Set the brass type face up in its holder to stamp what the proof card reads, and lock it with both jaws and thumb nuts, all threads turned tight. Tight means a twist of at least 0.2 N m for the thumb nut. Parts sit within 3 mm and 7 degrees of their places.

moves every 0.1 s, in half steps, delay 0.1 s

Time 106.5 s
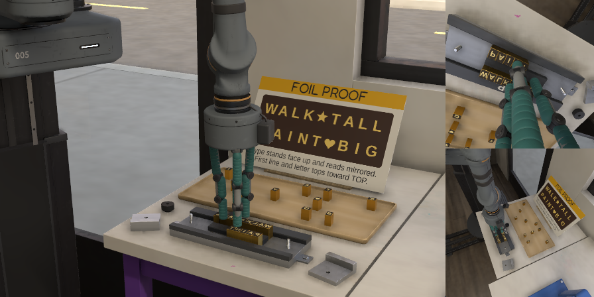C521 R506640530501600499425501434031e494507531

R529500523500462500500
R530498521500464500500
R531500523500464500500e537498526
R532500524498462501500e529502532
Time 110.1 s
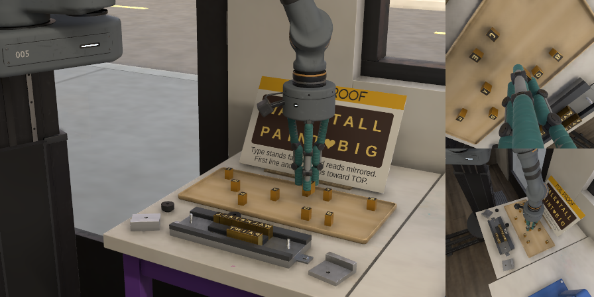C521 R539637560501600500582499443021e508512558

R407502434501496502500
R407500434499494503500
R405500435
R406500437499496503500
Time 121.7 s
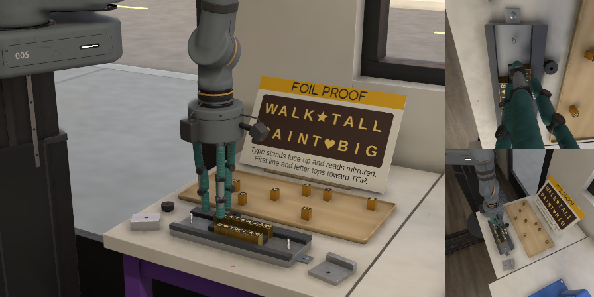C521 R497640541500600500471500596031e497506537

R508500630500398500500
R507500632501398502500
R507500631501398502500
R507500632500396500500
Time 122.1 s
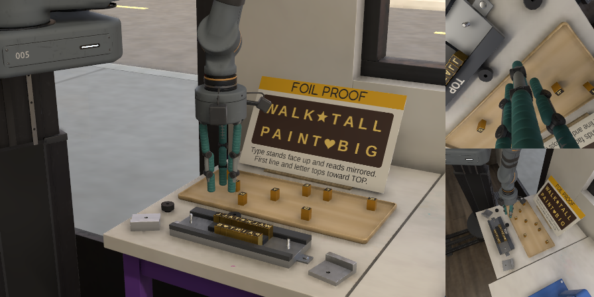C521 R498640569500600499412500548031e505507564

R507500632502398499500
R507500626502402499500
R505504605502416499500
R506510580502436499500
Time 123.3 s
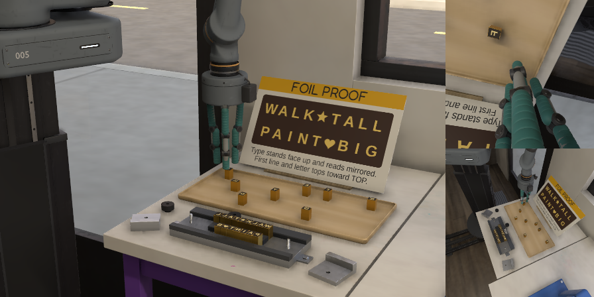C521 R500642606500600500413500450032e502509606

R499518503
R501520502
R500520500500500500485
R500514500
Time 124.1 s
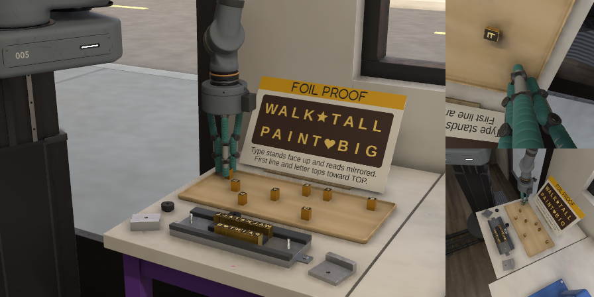C521 R500648606500600500413500450021e503514607

R500500500500500500494
hold
hold
R500482500
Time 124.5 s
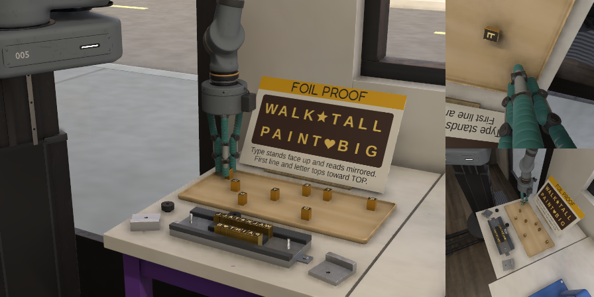C521 R500648606500600500413500450020e503514607

R499464498
R499454494
R497456486
R494472461
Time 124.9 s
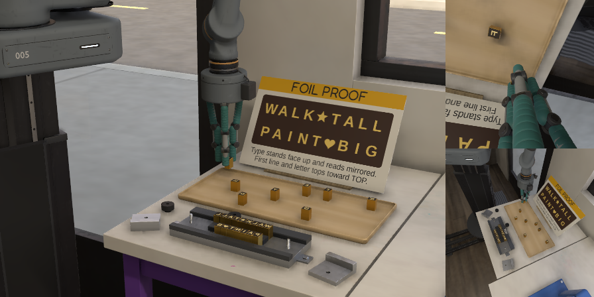C521 R500640605501600500413501450020e502508606

R490492429
R486502395
R484502372
R481500362500502500500
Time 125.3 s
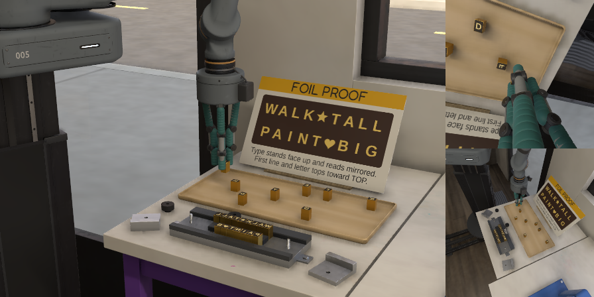C521 R498637588500600500413500450020e504504592

R480500360498502501500
R480500360
R480500365
R483500370
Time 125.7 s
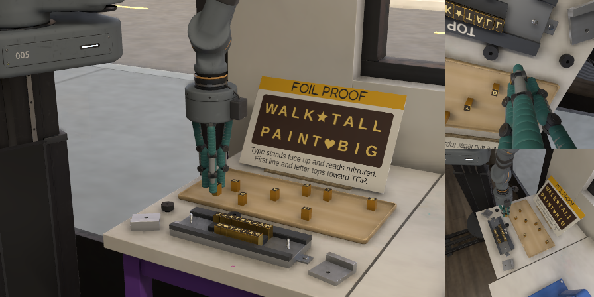C521 R494637557500600501413500451020e507505558

R485502385
R491508415
R500516446
R505518475
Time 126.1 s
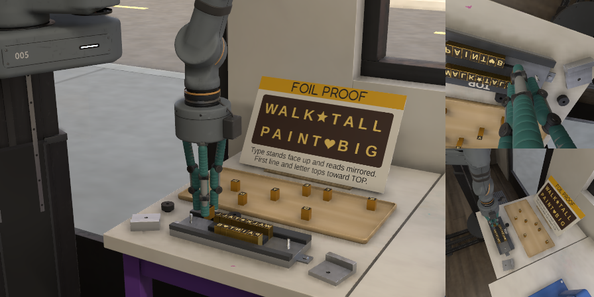C521 R491639535500600501413501451020e501506530

R507516492
R505508497
hold
R500500500
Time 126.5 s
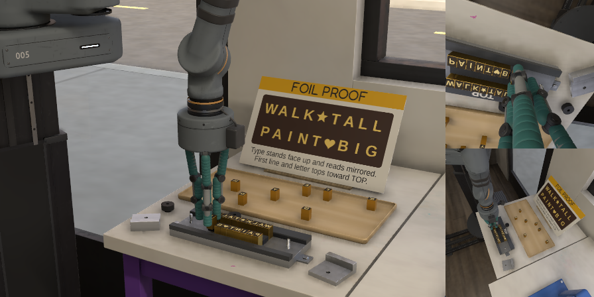C521 R492642532500600500413500451020e501509528

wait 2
R502504499
R504508498500498500500
R503510496
R503510496
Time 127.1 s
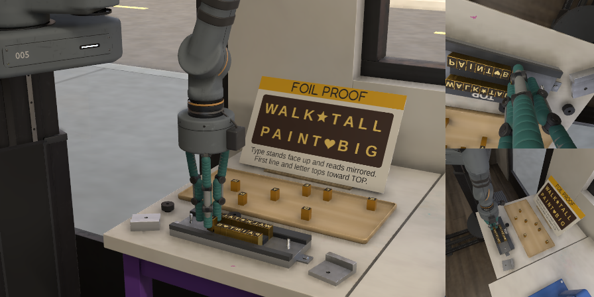C521 R492643532500600500413500451020e501510528

R502510499
R502508499
hold
R502502499
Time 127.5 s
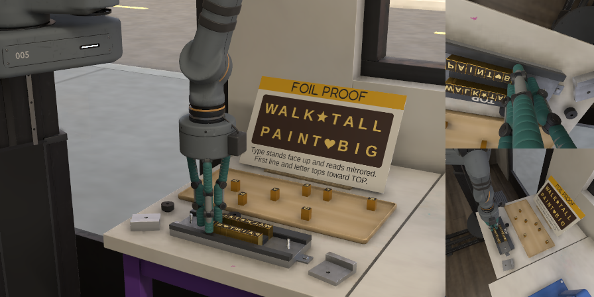C521 R493645532500600500413500450020e502512527

hold
hold
hold
R500500500500500500510
R500500500500500500506
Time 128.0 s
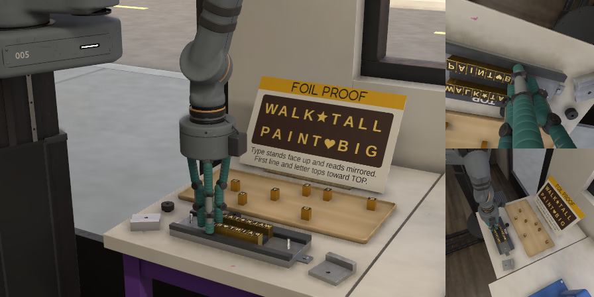C521 R493645532500600500413500450020e502512527

hold
hold
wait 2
R500486500
R500472500500500500505
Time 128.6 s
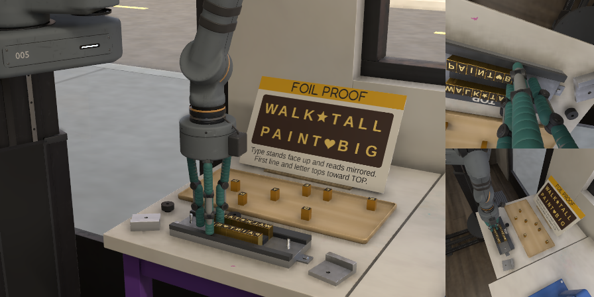C521 R493645532500600500413500450027e502512527

R503474501
R509482505500496500500
R529492514500490500500
R553498525500484500500
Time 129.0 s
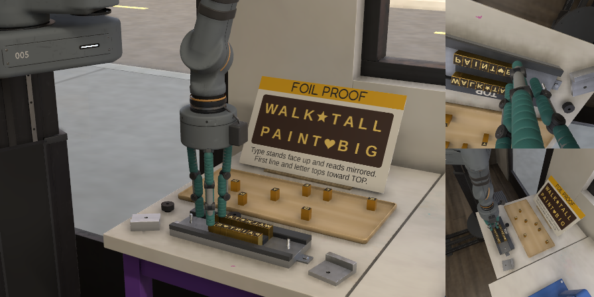C521 R494640532500600500414500449032e500507529

R576500536500476500500
R593498543500468500500
R600498544500466500500
R602500543500466500500
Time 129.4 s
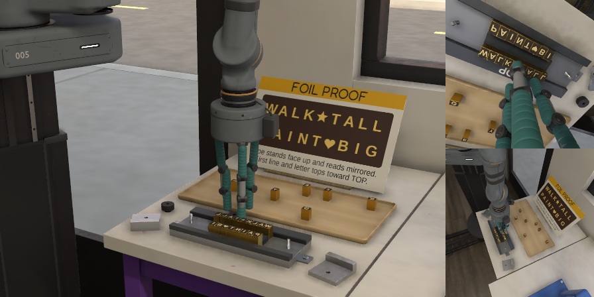C521 R509639539500600500424500435032e505506541

R601500546500466500500
R596500546499468498500
R581506538501474497500
R562512527501480497500
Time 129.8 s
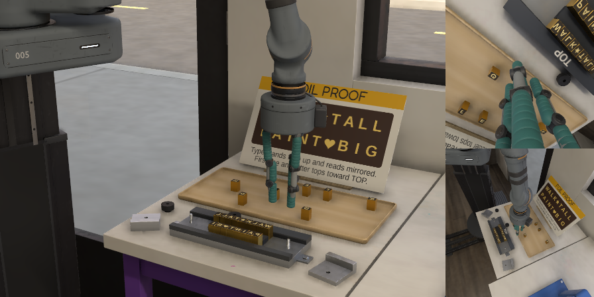C521 R531640549499600500443499418031e509511553

R537514515501488497500
R517512507
hold
hold
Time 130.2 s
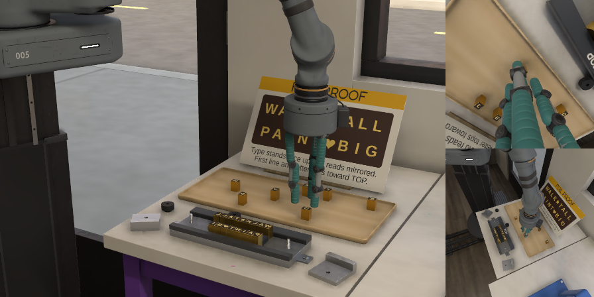C521 R541642553499600500452500412031e511517556

R500502500
hold
R500502500500498500500
R500508500
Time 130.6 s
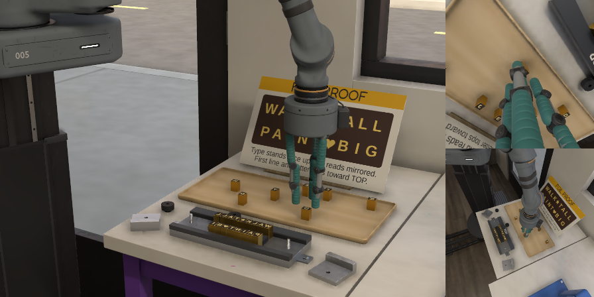C521 R541643554500600500452500412032e511517556

R500516500
R500522500
R502522499500500500485
R500514500
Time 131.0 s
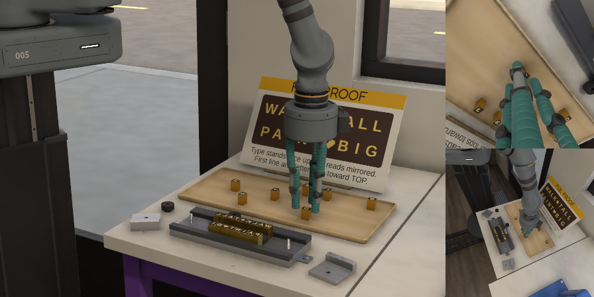C521 R541646554500600500453500412032e512520556

R500506500
hold
hold
hold
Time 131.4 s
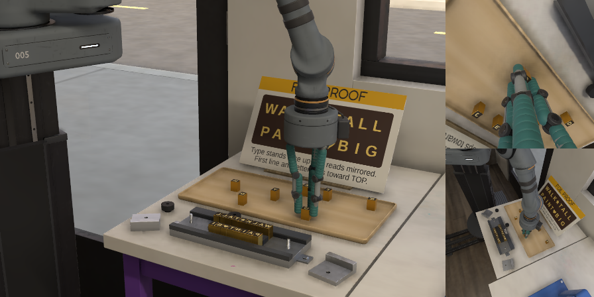C521 R541648553500600500453500412021e512522556

hold
R500500500500500500506
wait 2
R500482500
R500464500
R495452498500498500500
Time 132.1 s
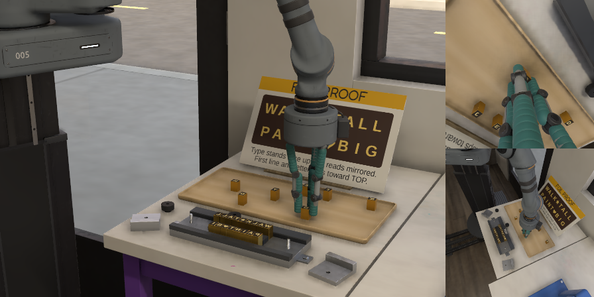C521 R541647553500600500453500412020e512521556

R487452495500490500500
R462470487501470502500
R435490476499446503500
R405500466500422500500
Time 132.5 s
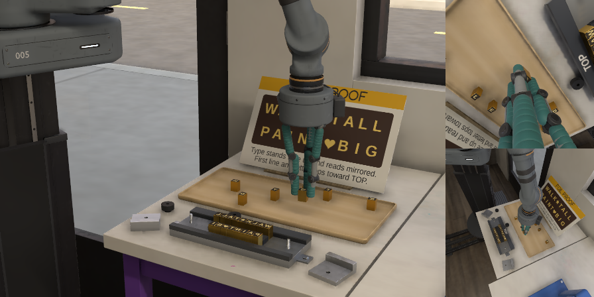C521 R537637552500600500463500407020e509511555

R387502460500408500500
R389500461499410503500
R396500466500416504500
R402502468499418503500
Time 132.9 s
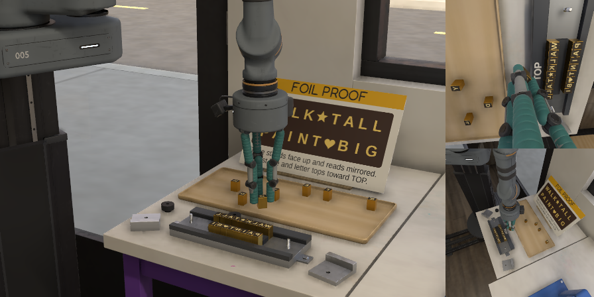C521 R514637544501600500526500403020e505504545

R398504466498416501500
R405506466499422503500
R435512472499444503500
R469518482499468503500
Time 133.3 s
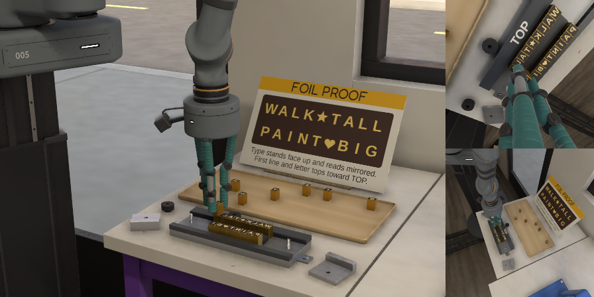C521 R493638537501600500578499437020e501505535

R492520493499486503500
R503514496
R504506498
hold
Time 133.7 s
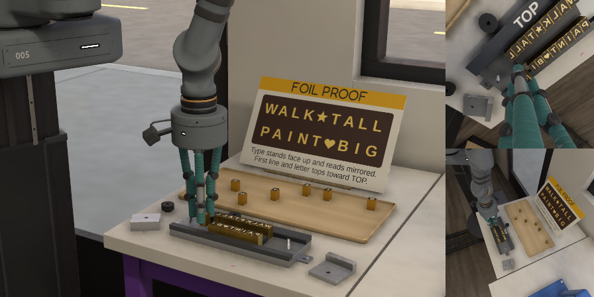C521 R489641534500600500586500450020e501509531

hold
hold
R502502499
R503506496500502500500
R502510495
